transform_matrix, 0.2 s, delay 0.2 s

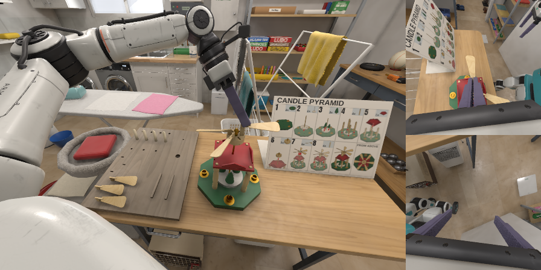R 222 -458 133, 0 0 -100, 1 -100 0, 128. L 504 126 278, 3 -56 -83, -89 -39 23, 3. Base. Head 31 39. Camera 143 45 511, 66 40 -63, 52 -85 0
right matrix: 1.000 0.009 0.001 0.222 0.009 -1.000 0.003 -0.458 0.001 -0.003 -1.000 0.133; gripper: 0.128
left matrix: 0.456 -0.889 0.034 0.504 -0.726 -0.394 -0.563 0.126 0.514 0.233 -0.825 0.278; gripper: 0.003
base: 0.000 0.000 0.000
head: 0.547 0.680

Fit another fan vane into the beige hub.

left matrix: 0.413 -0.905 0.103 0.502 -0.744 -0.400 -0.534 0.124 0.525 0.144 -0.839 0.275; gripper: 0.000
head: 0.545 0.680
